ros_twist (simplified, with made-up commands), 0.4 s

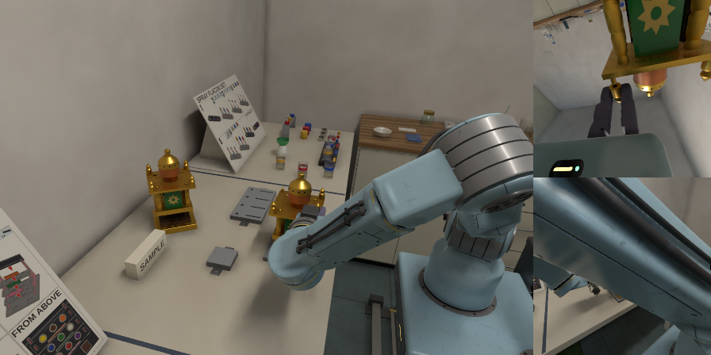R 406 50 163, -1 -100 -7, 100 -2 1, 13. Base. Camera 347 725 590, 22 -86 -46, -96 -26 3

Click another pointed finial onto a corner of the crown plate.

twist: {linear: {x: 0.002, y: 0.000, z: -0.019}, angular: {x: -0.04, y: 0.02, z: 0.02}}
gripper: {position: 0.000}
cmd_vel: {linear: {x: 0.000, y: 0.000}, angular: {z: 0.000}}
